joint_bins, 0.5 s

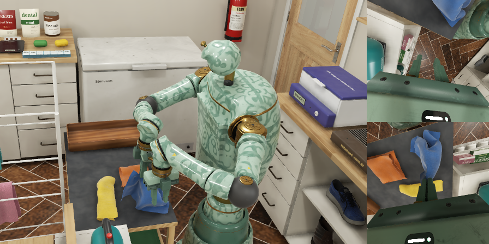R joints 84 -13 -72 78 117 -136 -45, 428 129 160, 9 -1 -100, -1 100 -1, 2. L joints 98 67 -86 123 130 -115 14, 402 296 169, 0 0 -100, -98 -17 0, 31. Torso joints 318. Base. Camera 712 1371 1132, -28 -82 -50, -96 28 8

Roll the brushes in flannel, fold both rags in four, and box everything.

114 126 131 116 99 136 107 0 128 128 128 128 128 128 128 71 128 128 128 128
